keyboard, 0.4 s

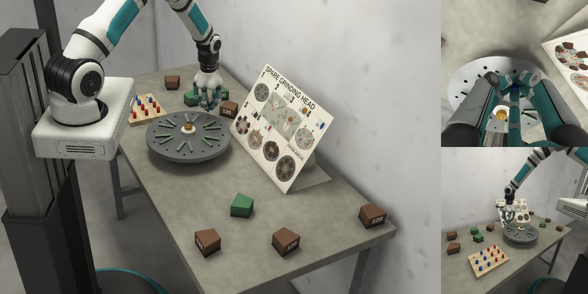R -28 949 1588, 0 100 1, 33 1 -94, 10, tips 0 -12 147, 13 -4 146, 8 11 147, -8 11 147, -12 -4 146. Base. Camera 1082, 1 58 81, 100 -2 0

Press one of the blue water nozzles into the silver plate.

> d41 f6 s38 x10
